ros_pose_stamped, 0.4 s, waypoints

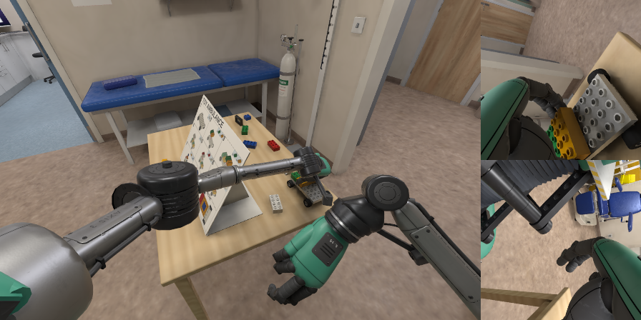R 330 19 144, 14 45 -88, -96 30 -1, 76, tips 15 1 124, 24 92 125, 6 92 125, -10 40 66, -21 39 60. L 696 4 53, 37 34 -86, -68 73 -1, 58, tips 14 -7 124, 23 -80 125, 7 -80 125, -10 -43 56, -22 -42 51. Base. Head 20 32. Camera 143 31 558, 72 29 -63, 34 -94 -5
right_pose: {position: {x: 0.3301, y: 0.0194, z: 0.1436}, orientation: {x: -0.576, y: 0.780, z: 0.143, w: 0.198}}
right_gripper: {position: 0.0758}
right_thumb: {thumb_x: 0.0145, thumb_y: 0.0011, thumb_z: 0.1239}
right_index: {index_x: 0.0238, index_y: 0.0921, index_z: 0.1252}
right_middle: {middle_x: 0.0061, middle_y: 0.0917, middle_z: 0.1252}
right_ring: {ring_x: -0.0095, ring_y: 0.0401, ring_z: 0.0662}
right_little: {little_x: -0.0215, little_y: 0.0393, little_z: 0.0596}
left_pose: {position: {x: 0.6965, y: 0.0042, z: 0.0533}, orientation: {x: -0.356, y: 0.897, z: 0.092, w: 0.243}}
left_gripper: {position: 0.0577}
left_thumb: {thumb_x: 0.0143, thumb_y: -0.0069, thumb_z: 0.1242}
left_index: {index_x: 0.0233, index_y: -0.0796, index_z: 0.1250}
left_middle: {middle_x: 0.0065, middle_y: -0.0797, middle_z: 0.1250}
left_ring: {ring_x: -0.0098, ring_y: -0.0432, ring_z: 0.0558}
left_little: {little_x: -0.0219, little_y: -0.0417, little_z: 0.0507}
base: {forward: 0.0000, left: 0.0000, turn_left: 0.000}
head: {pan: 0.349, tilt: 0.550}

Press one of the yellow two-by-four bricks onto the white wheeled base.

right_pose: {position: {x: 0.3309, y: 0.0193, z: 0.1434}, orientation: {x: -0.576, y: 0.780, z: 0.143, w: 0.197}}
right_gripper: {position: 0.0760}
right_thumb: {thumb_x: 0.0146, thumb_y: 0.0012, thumb_z: 0.1239}
right_index: {index_x: 0.0239, index_y: 0.0923, index_z: 0.1252}
right_middle: {middle_x: 0.0061, middle_y: 0.0924, middle_z: 0.1251}
right_ring: {ring_x: -0.0095, ring_y: 0.0401, ring_z: 0.0664}
right_little: {little_x: -0.0214, little_y: 0.0396, little_z: 0.0589}
left_pose: {position: {x: 0.6955, y: 0.0042, z: 0.0387}, orientation: {x: -0.355, y: 0.898, z: 0.093, w: 0.242}}
left_gripper: {position: 0.0427}
left_thumb: {thumb_x: 0.0183, thumb_y: -0.0409, thumb_z: 0.1182}
left_index: {index_x: 0.0224, index_y: -0.0654, index_z: 0.1230}
left_middle: {middle_x: 0.0055, middle_y: -0.0642, middle_z: 0.1213}
left_ring: {ring_x: -0.0101, ring_y: -0.0427, ring_z: 0.0556}
left_little: {little_x: -0.0216, little_y: -0.0417, little_z: 0.0506}
base: {forward: 0.0001, left: -0.0001, turn_left: 0.000}
head: {pan: 0.347, tilt: 0.552}
